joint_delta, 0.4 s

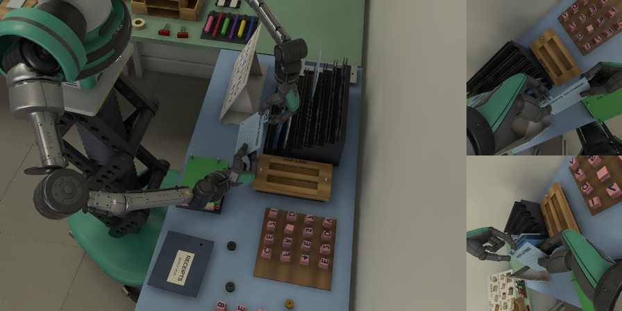R joints 43 54 -76 91 -27 25 -158, 461 -71 146, -11 99 4, 75 11 -65, 0, tips 15 39 124, 24 54 125, 6 54 125, -10 42 56, -22 41 51. L joints 85 16 -91 66 87 -86 56, 494 17 199, -63 -6 -77, -77 -7 64, 15, tips 15 -32 124, 24 -62 125, 6 -62 125, -10 -40 63, -21 -39 56. Torso joints 347. Base. Camera 630 -882 1184, -15 59 -79, 97 25 0

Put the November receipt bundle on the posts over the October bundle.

R523545450542485491568500t502513495i499494498m499494497r500500500l501499500 L538560477586435557531501t500500500i500500500m500500500r500499503l500500503 B500500500
